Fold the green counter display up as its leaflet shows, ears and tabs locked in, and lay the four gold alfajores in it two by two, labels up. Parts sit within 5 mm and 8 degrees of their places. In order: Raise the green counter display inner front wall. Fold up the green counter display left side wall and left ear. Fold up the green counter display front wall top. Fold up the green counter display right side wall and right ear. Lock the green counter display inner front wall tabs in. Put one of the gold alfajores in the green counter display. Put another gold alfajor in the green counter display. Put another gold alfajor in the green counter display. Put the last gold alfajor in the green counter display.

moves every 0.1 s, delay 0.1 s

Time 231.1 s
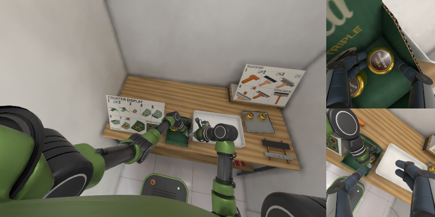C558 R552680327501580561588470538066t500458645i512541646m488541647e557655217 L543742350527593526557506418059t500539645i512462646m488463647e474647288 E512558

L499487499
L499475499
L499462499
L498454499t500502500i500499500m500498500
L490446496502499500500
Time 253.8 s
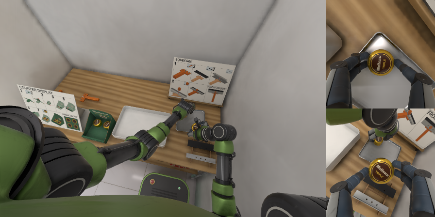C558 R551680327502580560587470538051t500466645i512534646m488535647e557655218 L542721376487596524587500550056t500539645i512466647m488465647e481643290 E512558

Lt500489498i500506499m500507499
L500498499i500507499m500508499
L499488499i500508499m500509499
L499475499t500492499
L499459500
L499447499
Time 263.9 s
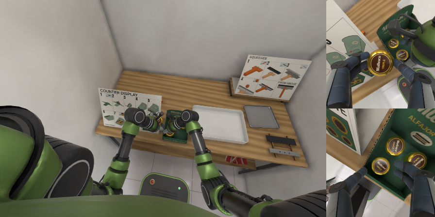C558 R515705336487596526587499549061t500460646i512539647m488539647e556655246 L495680339523579556565531431051t500535645i512467647m488466647e447655240 E512558

R549462482511501496500 L522509496493500501500
R559470478513502495500 L538516494488501501500
R564473477514502495500 L550521493485501501500
R565475477515502494500 L559525492482501501500
R565476477515502494500 L563528491481501501500
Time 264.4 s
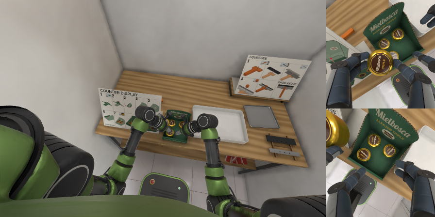C558 R539689329493590543588485545066t500458646i512541646m488541647e559656228 L510687337522588543564520426051t500535645i512467647m488466647e449656251 E512558

R562477478515502494500 L564530491480501501500
R558478479514502494500 L560532491481501500500
R548482482511502495500 L548537492485501500500
R536486486508502496500 L534542494489501500500
R522492491505501497500 L518546496
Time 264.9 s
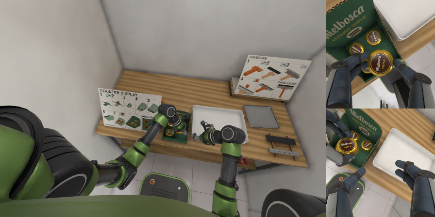C558 R560681322499581558588473540066t500457646i512541646m488541647e555655217 L531700333521595521563503423051t500535645i512467647m488466647e458655264 E512558

L508545498
L501540498
L499533499500500499500
L499526499
L499519499
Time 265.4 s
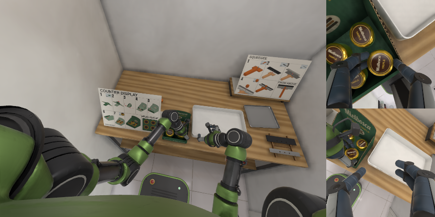C558 R564680320501580561587470538066t500457646i512541646m488541647e553655215 L535718333521596517563500422051t500535645i512467647m488466647e461655268 E512558

L499511499
L499505500t500494500i500506499m500506499
Lt500498500i500502500m500502500
Lt500501500i500499500m500499500
Lt500502500i500498500m500498500
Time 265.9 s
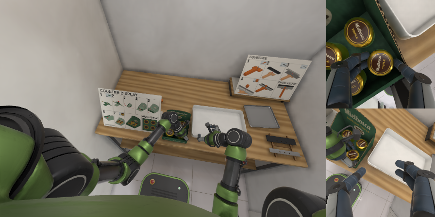C558 R564680320501580561587469538066t500457646i512541646m488541647e553655215 L534721333521596517563500422053t500536645i512467647m488465647e461655268 E512558

Lt500502500i500497500m500497500
hold
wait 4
L500498499
L500489499
L500477499
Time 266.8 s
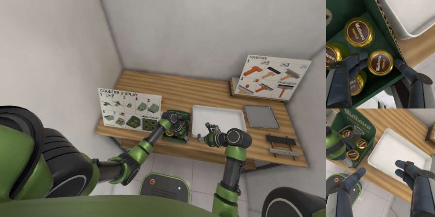C558 R564680320501580561587470538066t500457646i512541646m488541647e553655215 L534721333521596517563500422058t500538645i512464647m488463647e461655268 E512558

L500465499i500498500
L498458499t500502500i500496500m500498500
L491451499503500500500
L480448500506500500500t500504500i500496500m500496500
L464451500511499499500
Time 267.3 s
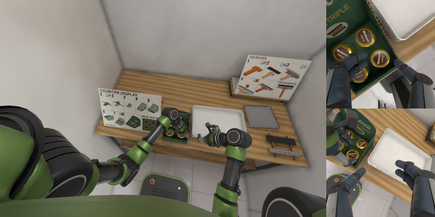C558 R564680320501580561587470538066t500457646i512541646m488541647e553655215 L534708333521596518563501422061t500539645i512461647m488462647e460655267 E512558

L449457500515499499500
L439463500518499499500
L435466500519499499500
L436468501519499499500
L440471501518499500500
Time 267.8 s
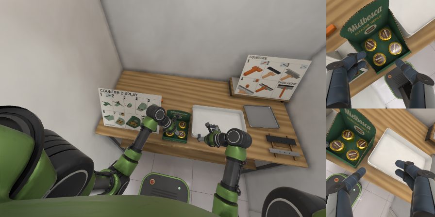C558 R564680320501580561587470538066t500457646i512541646m488541647e553655215 L514690334523590537564515425066t500542645i512459647m488459647e450656253 E512558

L451476501516499500500
L462482500512499500500
L477489500
L488495500504500501500
hold
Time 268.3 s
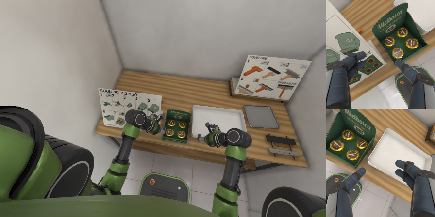C558 R564680321501580561587469538066t500457646i512541646m488541647e553655215 L495680335524580555565529430066t500542645i512459647m488459647e446655238 E512558

L499500499
hold
hold
hold
hold
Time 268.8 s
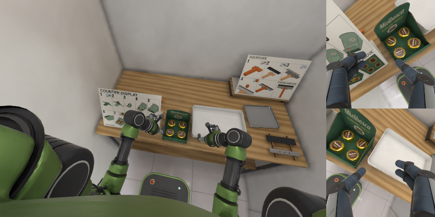C558 R564680321501580561587469538066t500457646i512541646m488541647e553655215 L494680335523580556565531430066t500542645i512459647m488459647e445655237 E512558

hold
hold
hold
hold
hold
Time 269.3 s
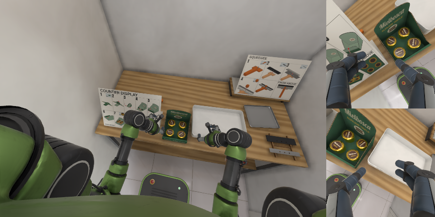C558 R564680321501580561587469538066t500457646i512541646m488541647e553655215 L494680335523580556565531430066t500542645i512459647m488459647e445655237 E512558

done
